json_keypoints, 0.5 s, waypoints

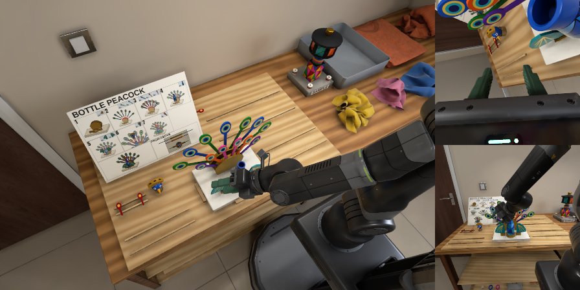R 336 338 176, 46 64 -61, -29 -54 -79, 50. Base. Camera 62 513 944, 46 -27 -85, -48 -88 2
{"arm": {"points": [280.2, 260.4, 249.3, 345.9, 356.6, 204.0, 325.7, 318.6, 148.5]}, "base": [0.0, 0.0, 0.000]}

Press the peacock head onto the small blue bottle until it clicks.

{"arm": {"points": [392.0, 376.8, 293.2, 440.4, 452.0, 205.9, 386.5, 418.8, 175.6]}, "base": [-0.2, 0.1, 0.000]}
